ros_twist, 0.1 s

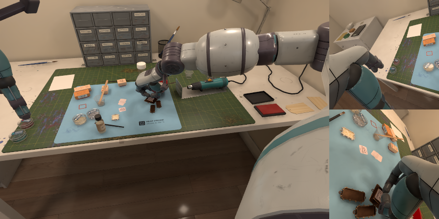R 674 -578 16, 9 -29 -95, 97 26 1, 0, tips 24 46 133, 27 68 135, 9 55 81. L 691 -127 256, 0 0 -100, -100 0 0, 119, tips 22 14 152, 30 -130 154, 6 -130 154. Camera 228 -69 488, 45 -63 -63, -81 -59 0

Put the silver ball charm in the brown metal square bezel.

right_twist: {linear: {x: -0.001, y: -0.001, z: -0.010}, angular: {x: 0.00, y: 0.00, z: 0.00}}
right_gripper: {position: 0.000}
right_thumb: {thumb_x: 0.000, thumb_y: 0.000, thumb_z: 0.000}
right_index: {index_x: 0.000, index_y: 0.000, index_z: 0.000}
right_middle: {middle_x: 0.000, middle_y: 0.000, middle_z: 0.000}
left_twist: {linear: {x: 0.000, y: 0.000, z: 0.000}, angular: {x: 0.00, y: 0.00, z: 0.00}}
left_gripper: {position: 0.119}
left_thumb: {thumb_x: 0.000, thumb_y: 0.000, thumb_z: 0.000}
left_index: {index_x: 0.000, index_y: 0.000, index_z: 0.000}
left_middle: {middle_x: 0.000, middle_y: 0.000, middle_z: 0.000}
